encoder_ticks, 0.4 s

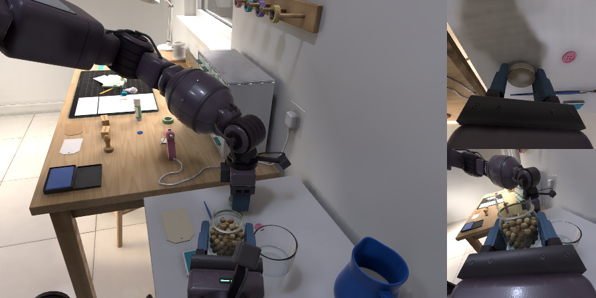R joints 6 8 -12 107 -83 55 -76, 493 -39 150, 31 94 13, 95 -31 -1, 55. L joints 60 45 -72 88 -112 74 41, 599 178 25, 1 0 -100, -25 -97 0, 46. Torso joints 254. Camera 376 -355 507, 27 81 -52, 96 -29 5
2116,2141,1915,3270,1102,2679,1182,55,2729,2564,1231,3049,778,2888,2513,46,254

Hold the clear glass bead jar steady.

2116,2141,1915,3270,1102,2679,1182,45,2724,2555,1227,3035,772,2880,2507,64,254
